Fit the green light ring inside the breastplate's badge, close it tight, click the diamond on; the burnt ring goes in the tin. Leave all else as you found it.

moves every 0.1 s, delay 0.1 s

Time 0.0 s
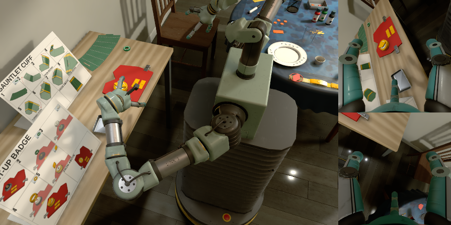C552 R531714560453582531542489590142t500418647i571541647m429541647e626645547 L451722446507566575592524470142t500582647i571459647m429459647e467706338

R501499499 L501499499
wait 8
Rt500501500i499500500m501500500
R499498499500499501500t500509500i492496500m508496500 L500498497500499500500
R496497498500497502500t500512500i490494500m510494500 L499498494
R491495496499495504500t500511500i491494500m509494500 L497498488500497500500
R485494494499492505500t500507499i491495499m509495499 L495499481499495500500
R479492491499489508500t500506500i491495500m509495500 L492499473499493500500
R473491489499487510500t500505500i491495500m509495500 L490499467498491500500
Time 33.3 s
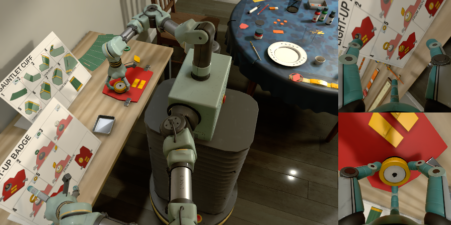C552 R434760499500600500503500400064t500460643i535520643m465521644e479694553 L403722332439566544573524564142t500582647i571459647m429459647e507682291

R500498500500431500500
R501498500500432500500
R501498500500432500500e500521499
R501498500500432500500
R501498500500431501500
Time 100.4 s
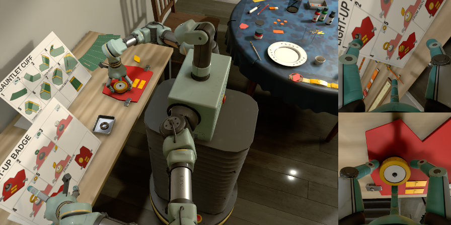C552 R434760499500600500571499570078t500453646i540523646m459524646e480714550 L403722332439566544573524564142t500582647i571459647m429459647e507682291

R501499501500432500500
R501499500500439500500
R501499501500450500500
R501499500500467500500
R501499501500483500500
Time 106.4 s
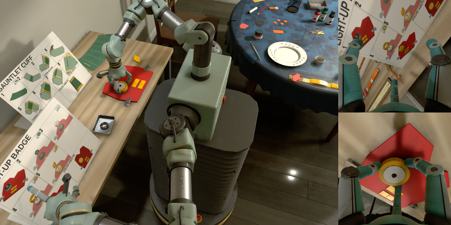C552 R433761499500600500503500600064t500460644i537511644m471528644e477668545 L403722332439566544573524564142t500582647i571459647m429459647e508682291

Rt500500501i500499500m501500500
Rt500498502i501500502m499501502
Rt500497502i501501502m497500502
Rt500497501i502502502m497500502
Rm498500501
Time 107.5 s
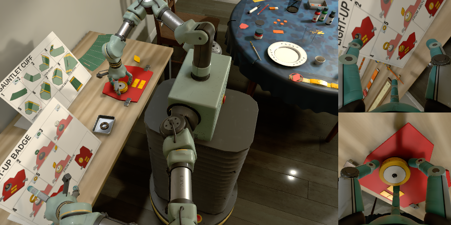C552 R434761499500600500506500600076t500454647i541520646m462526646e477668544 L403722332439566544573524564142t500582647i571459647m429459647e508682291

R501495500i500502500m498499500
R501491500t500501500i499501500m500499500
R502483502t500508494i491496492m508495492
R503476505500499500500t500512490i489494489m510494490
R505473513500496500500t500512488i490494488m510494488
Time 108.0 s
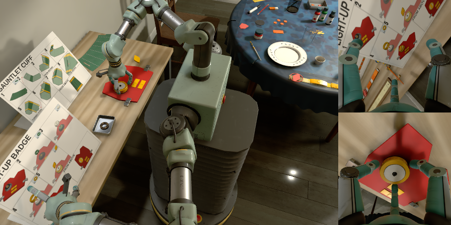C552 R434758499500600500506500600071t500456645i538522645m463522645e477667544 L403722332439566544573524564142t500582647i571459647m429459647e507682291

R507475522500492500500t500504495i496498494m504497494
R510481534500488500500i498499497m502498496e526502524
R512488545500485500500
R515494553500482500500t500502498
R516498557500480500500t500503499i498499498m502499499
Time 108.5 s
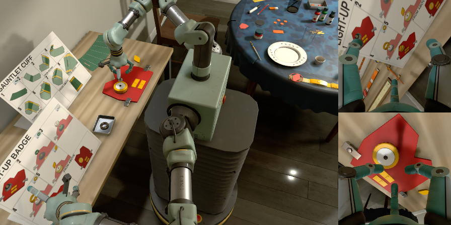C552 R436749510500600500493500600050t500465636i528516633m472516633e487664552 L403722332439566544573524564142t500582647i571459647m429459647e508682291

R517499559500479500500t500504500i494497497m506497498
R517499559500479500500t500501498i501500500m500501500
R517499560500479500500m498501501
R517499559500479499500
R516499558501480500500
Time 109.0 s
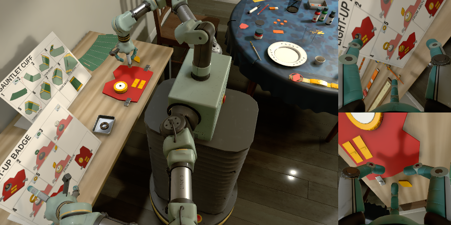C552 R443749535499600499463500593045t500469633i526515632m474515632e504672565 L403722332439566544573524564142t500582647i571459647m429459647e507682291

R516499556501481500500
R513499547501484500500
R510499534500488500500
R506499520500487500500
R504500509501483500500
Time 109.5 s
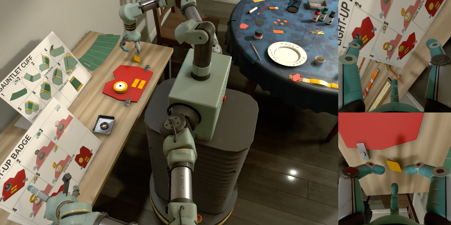C552 R448749557500600500440500580047t500468633i528516632m473516633e517678571 L403722332439566544573524564142t500582647i571459647m429459647e507682291

R501499503501472500500
R501499500500460500500
R501499500500450500500
R501499500500445500500
R501499500500443500500
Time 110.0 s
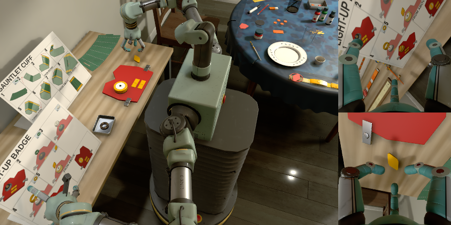C552 R449749559500600500411500545047t500468633i528516632m473516633e518681572 L403722332439566544573524564142t500582647i571459647m429459647e507682291

R501499500500443500500
R501499500500450500500
R501499500500461500500
R501500500500475501500
R501502500500487500500
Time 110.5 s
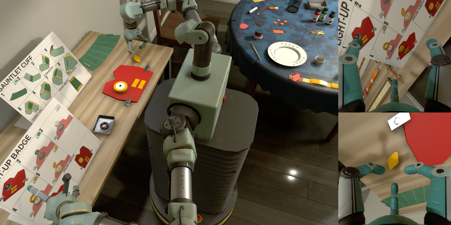C552 R449749559500600500406500466047t500468633i528516632m473516633e518686573 L403722332439566544573524564142t500582647i571459647m429459647e507682291

R501507500
R501512500
R501517500
R501520500
R501519500
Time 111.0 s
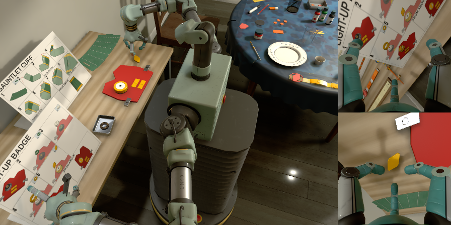C552 R449753559501600500409501459047t500468633i528516632m473516633e518688573 L403722332439566544573524564142t500582647i571459647m429459647e507682291

R501515500
R501510500
R501506500
hold
hold
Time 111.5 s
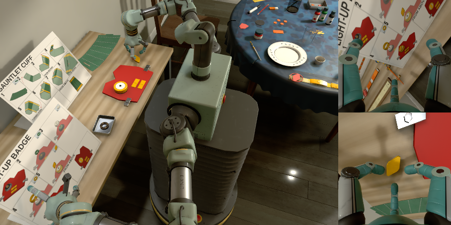C552 R449759559501600500409500459047t500468633i528516632m473516633e517691573 L403722332439566544573524564142t500582647i571459647m429459647e507682291

hold
R501502500
R501505500
R501510500
R501514500
R501516500
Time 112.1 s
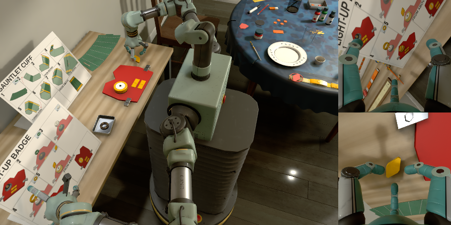C552 R449762559501600500409500459047t500468633i528516632m473516633e517692573 L403722332439566544573524564142t500582647i571459647m429459647e507682291

R502515500
R501511500
R501507500
R501503500
hold
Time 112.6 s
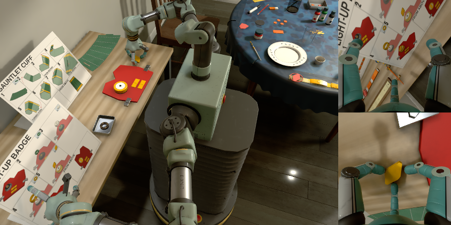C552 R449768559501600500409500459047t500468633i528516632m473516633e517695573 L403722332439566544573524564142t500582647i571459647m429459647e507682291

hold
Rt500503500i496498500m504498500
Rt500511500i490494500m511494500
Ri490494500
Rt500501500i498499500m501499500
Rt500502498i497499497m502498497
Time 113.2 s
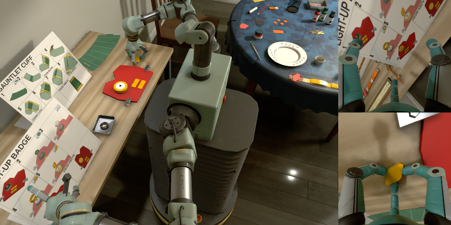C552 R449768559500600500409500459035t500475634i522513634m478513634e517695573 L403722332439566544573524564142t500582647i571459647m429459647e507682291

Rt500505496i494496494m506496494
Rt500507496i493495495m508495494
hold
R501499500
Rm506494496
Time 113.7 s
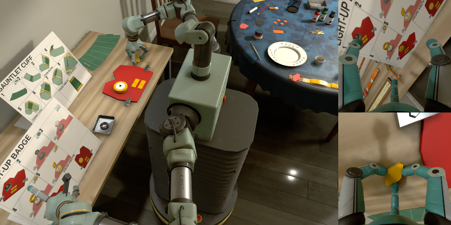C552 R449768559501600500409500459034t500475632i521513632m479513632e517695573 L403722332439566544573524564142t500582647i571459647m429459647e507682291

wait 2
R501496500
R501491500
R501481500
R501472500
R501465498500499500500e500481499
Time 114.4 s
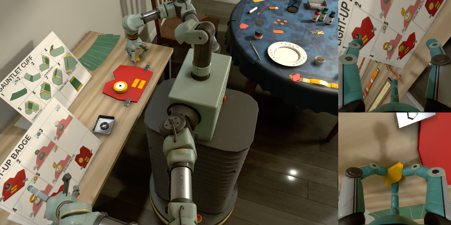C552 R449765559500600500409500459034t500475632i521513632m479513632e517694573 L403722332439566544573524564142t500582647i571459647m429459647e507682291

R500462495500498500500
R498465488500495500500
R495472478500492500500
R491481465500487500500
R488489455500483500500
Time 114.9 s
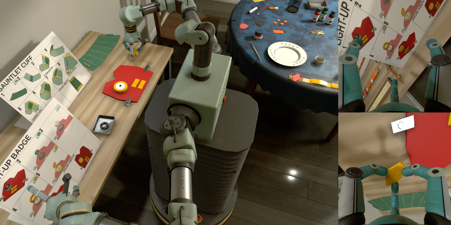C552 R447750552500600500413500451034t500475632i521513632m479513632e515685572 L403722332439566544573524564142t500582647i571459647m429459647e507683291

R487494447500480500500
R486497443500479500500i495494496m506493496
R486498441499478500500
R485499441499478500500
R486499441499477500500
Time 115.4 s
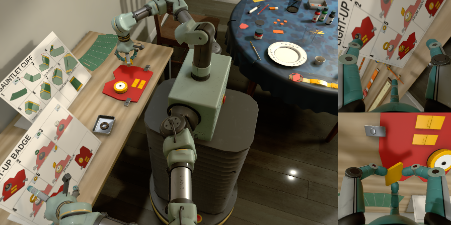C552 R442749531500600500430500429034t500474632i521513632m479513632e504683567 L403722332439566544573524564142t500582647i571459647m429459647e507683291

R486500441500478500500
R486501443500479500500
R487503447500480500500
R490506456499483500500
R493510466499487500500
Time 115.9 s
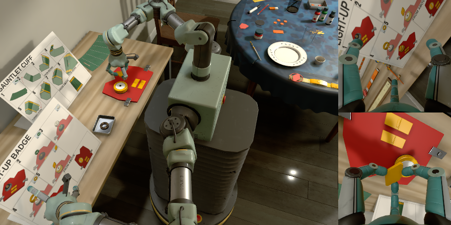C552 R435750506501600501456501410034t500474632i521513632m479513632e486683557 L403722332439566544573524564142t500582647i571459647m429459647e507683291

R495511479499492501500
R497511489500495501500
R500508496
R501505499
Rm505494497
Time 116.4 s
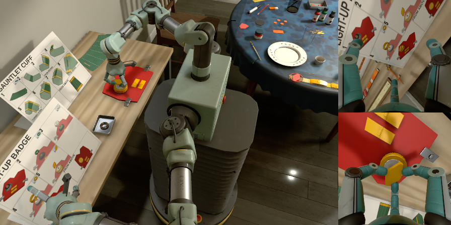C552 R433754498500600500466500406034t500474632i521513632m479513632e479686551 L403722332439566544573524564142t500582647i571459647m429459647e508683291

hold
hold
R501501500
R501503501
R501506501t500507496i496494497
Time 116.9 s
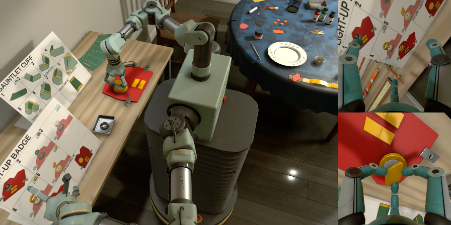C552 R433755498500600500466500406034t500474632i521513632m479513632e478687551 L403722332439566544573524564142t500582647i571459647m429459647e508683291

R501508501500499500500
R501508501
R501507501
R501505501
R501503501
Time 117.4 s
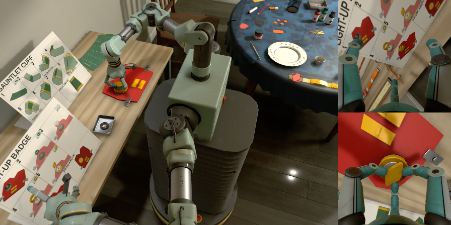C552 R433759498500600500467500406034t500474632i521513632m479513632e478689551 L403722332439566544573524564142t500582647i571459647m429459647e507683291

R501502501
hold
hold
Rt500503499i498497499m502497499
Rt500501500i499500500m501500500
Rt500498500i501501500m499501500
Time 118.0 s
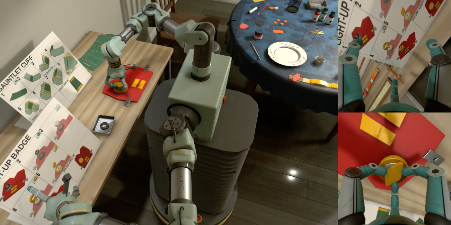C552 R433759498500600500467500406035t500473632i522512632m479513632e478690552 L403722332439566544573524564142t500582647i571459647m429459647e507683291

Rt500497500i503501500m497501500
Ri503501500m497501500
Ri502501500
Rm498501500
hold
R501497500
R501495500i501501500m499500500
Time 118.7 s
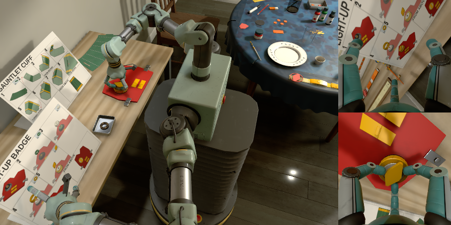C552 R433760498500600500467500406042t500470632i525514632m475515632e478690552 L403722332439566544573524564142t500582647i571459647m429459647e507683291

R502491501i501501501
R503487502
R503486503
R502488502
R502492502t500506500i496497500m504498500
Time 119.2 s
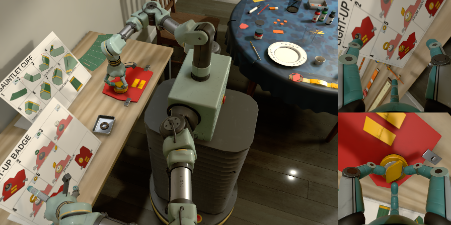C552 R434756499500600500466500406043t500470632i526515633m475515632e479687552 L403722332439566544573524564142t500582647i571459647m429459647e508683291

hold
R501499501i496497500
Rt500503500i495498500m504498500
R501501500i495498500m504498501
R501501500t500502501i495498500m504498501
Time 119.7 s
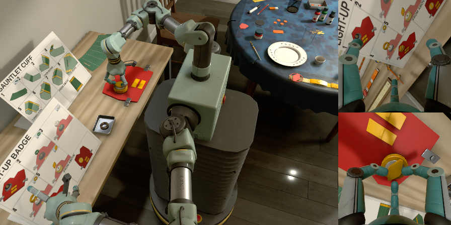C552 R434755499500600500467500406031t500477632i520512633m480512632e479686552 L403722332439566544573524564142t500582647i571459647m429459647e508683291

R502502500t500503501i496497500m504497500
Rt500503500i496497500m505497499
R501501501t500504500i496497500m505497500
R501501501t500504500i495497500m504497500
R501501501t500504500i495498500m504497500
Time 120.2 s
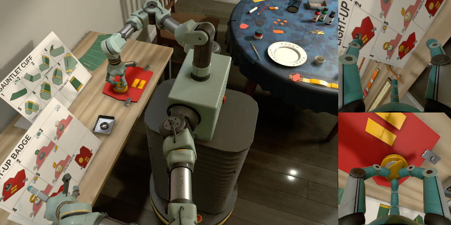C552 R434756499500600500467500406017t500482633i514508633m486508633e479687552 L403722332439566544573524564142t500582647i571459647m429459647e507683291

R501501501t500504500i496498500m505497500
R501502501t500505500
R501504500t500505500
R501505500t500501499i497498498m503499498
R501506500t500503497i495497496m505497496
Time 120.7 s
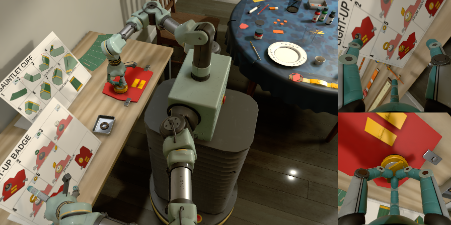C552 R434757499500600500467500406006t500488633i509505633m491505633e479688552 L403722332439566544573524564142t500582647i571459647m429459647e507683291

R502508501t500501500i500500501m500501500
R502510501t500499501i501501501m499501501
R502511501t500501500i498499499m502500499
R502512501t500502499i495497497m505498497
R501512501t500504498i493496496m507497496
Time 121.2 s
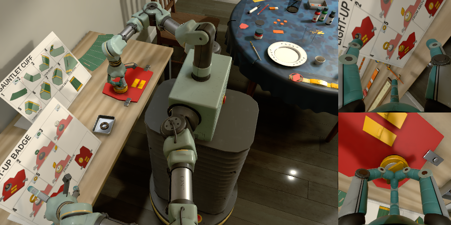C552 R434758499500600500467500406001t500490630i507504630m493503630e479689552 L403722332439566544573524564142t500582647i571459647m429459647e507683291

Rt500504499
hold
hold
R502508502
R502505502
R502499502
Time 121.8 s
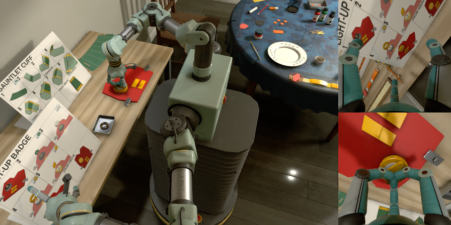C552 R434758499500600500467500406000t500491629i507503629m493502629e479689552 L403722332439566544573524564142t500582647i571459647m429459647e507683291

R502494502
R502488502t500497501i499501500m501501500
R502483501t500487502i510507502m490508502
R502480500t500480502i518511502m482512502
R502482500t500483502i517510502m482511502
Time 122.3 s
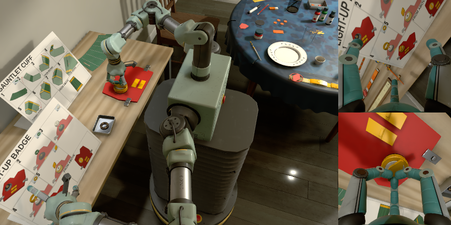C552 R434755499500600500466500406013t500483632i512507631m489506631e479687552 L402722332439566544573524564142t500582647i571459647m429459647e507683291

R501486500
R501491500t500497500
R501495500
hold
hold
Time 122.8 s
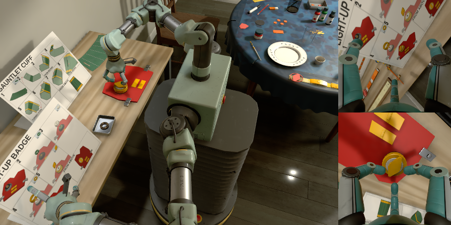C552 R434750499500600500466500406044t500470633i526515633m474515632e480683552 L403722332439566544573524564142t500582647i571459647m429459647e507683291

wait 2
R501494501t500496503i507504507m494504507
R501488501t500490510i510506512m490506512
R501476501t500479513i517510512m483510512
R501467501i514508507m486508507
R501460501
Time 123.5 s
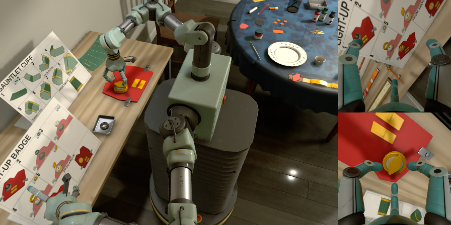C552 R434747499500600500467500406069t500458643i537521644m462522644e480681552 L403722332439566544573524564142t500582647i571459647m429459647e507683291

R502459503500501501500
R505463510501503503500
R507470518503505506500t500499500
R510480528505508509500t500499500
R513488537506510512500
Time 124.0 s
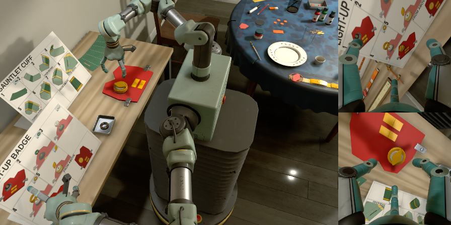C552 R434731502497600502464500407089t500448647i546526647m454527647e485670552 L403722332439566544573524564142t500582647i571459647m429459647e508683291

R515494543506512514500
R516497547506513515500
R516499548506513516500
R516500548506513517500
R516500547505513517500
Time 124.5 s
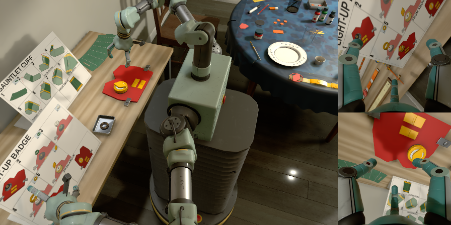C552 R440728522476596514447498415089t500447647i546526647m454527647e506671566 L403722332439566544573524564142t500582647i571459647m429459647e507683291

R515499544504512516500
R512499536503509513500
R509499525503506509500
R505500514
hold
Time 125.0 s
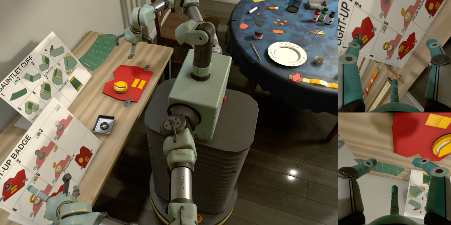C552 R444728538460589523436491424089t500447647i546526647m454527647e521678572 L403722332439566544573524564142t500582647i571459647m429459647e507683291

hold
hold
hold
hold
hold
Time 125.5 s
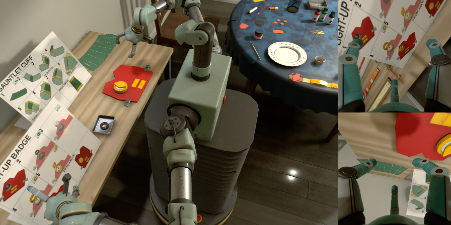C552 R444728539459588524436491424089t500447647i546526647m454527647e521678572 L403722332439566544573524564142t500582647i571459647m429459647e507683291

hold
hold
hold
hold
hold
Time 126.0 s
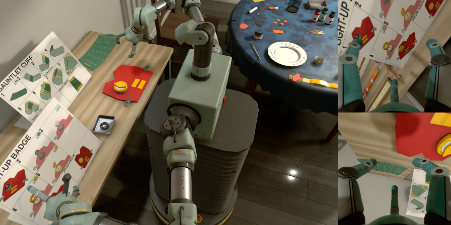C552 R444728539459588524436491424089t500447647i546526647m454527647e521678572 L403722332439566544573524564142t500582647i571459647m429459647e507683291

done
